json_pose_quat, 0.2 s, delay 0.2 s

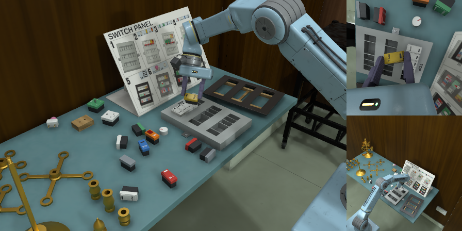R 653 56 934, -21 46 -86, 92 40 -1, 43. Camera 52 750 1475, 57 -60 -57, -73 -69 0
{"arm": {"position": [0.653, 0.056, 0.934], "rotation": [0.221, -0.530, -0.807, -0.141], "gripper": 0.043}}

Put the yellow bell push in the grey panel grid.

{"arm": {"position": [0.691, -0.021, 0.919], "rotation": [0.323, -0.622, -0.645, -0.303], "gripper": 0.033}}
